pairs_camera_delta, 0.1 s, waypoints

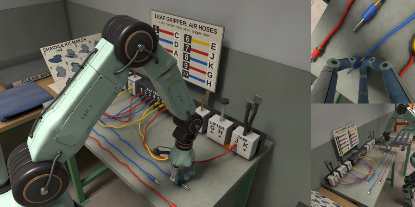R 83 275 932, -8 89 46, 51 -36 78, 5, tips 0 -17 145, 3 5 144, -8 5 143. Base. Camera 752, 0 -84 -54

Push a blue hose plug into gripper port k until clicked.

position x=+0 y=+1 z=+1 grip=-5 thumb thumb_x=+0 thumb_y=+13 thumb_z=-6 index index_x=-13 index_y=-10 index_z=-9 middle middle_x=+11 middle_y=-7 middle_z=-6 | base forward=+0 left=+0 turn_left=+0.0
